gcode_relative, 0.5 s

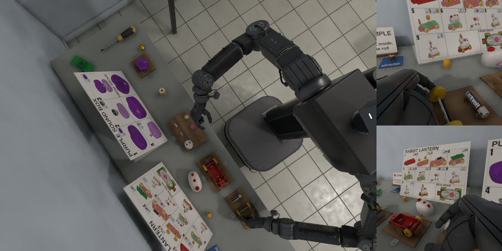R 378 -258 927, -10 74 -67, 99 13 -1, 16, tips 13 19 104, 13 59 105, 5 36 62, -8 34 56, -18 33 50. L 446 171 791, 0 -64 -77, -100 1 0, 43, tips 12 -2 105, 13 -78 105, 5 -37 54, -8 -34 49, -18 -34 44. Base. Camera 506 -223 2058, -5 -7 -100, -82 57 1

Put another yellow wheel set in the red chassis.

T2 G91 G1 X4.3 Y-65.4 Z31.4 A4.9 B-0.1 C-0.3 S28.2
T2 M100 (thumb) 1.2 0.9 0.0
T2 M100 (ring) 0.1 -0.9 -0.9
